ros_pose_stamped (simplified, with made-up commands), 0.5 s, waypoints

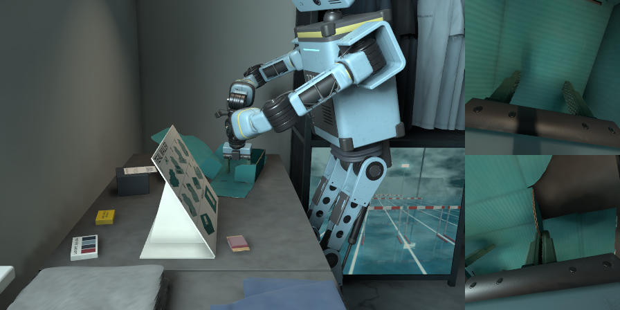R 386 -236 76, 13 -3 -99, -38 -93 -2, 3. L 382 -76 17, -10 -25 -96, -93 37 0, 76. Base. Camera 703 1602 540, -17 -95 -26, -99 17 1
right_pose: {position: {x: 0.3858, y: -0.2356, z: 0.0765}, orientation: {x: 0.979, y: -0.192, z: 0.066, w: 0.005}}
right_gripper: {position: 0.0028}
left_pose: {position: {x: 0.3818, y: -0.0757, z: 0.0168}, orientation: {x: 0.557, y: -0.819, z: 0.075, w: 0.111}}
left_gripper: {position: 0.0758}
base: {forward: 0.0000, left: 0.0000, turn_left: 0.000}

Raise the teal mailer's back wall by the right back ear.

right_pose: {position: {x: 0.3438, y: -0.2202, z: 0.0365}, orientation: {x: 0.978, y: -0.191, z: 0.088, w: 0.007}}
right_gripper: {position: 0.0033}
left_pose: {position: {x: 0.3840, y: -0.0730, z: 0.0009}, orientation: {x: 0.564, y: -0.815, z: 0.073, w: 0.109}}
left_gripper: {position: 0.0764}
base: {forward: -0.0003, left: 0.0003, turn_left: 0.000}
